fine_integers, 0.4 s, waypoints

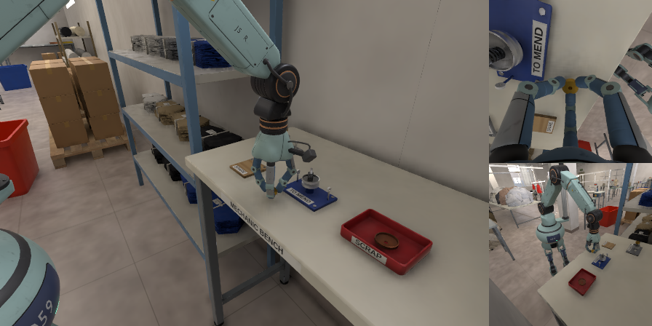R 511 193 33, 0 0 -100, -98 -17 0, 19, tips 0 -18 146, 15 9 146, -16 9 146. Base. Camera 370 -346 390, 13 88 -46, 99 -16 -3
51110,19286,3329,-24051,20192,94,1935,0,-1778,14596,1482,864,14565,-1565,911,14580,0,0,0

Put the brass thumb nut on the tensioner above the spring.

54384,19583,10170,-23839,20494,193,452,0,-381,13872,-206,-132,13576,232,-117,13491,-9,-3,0
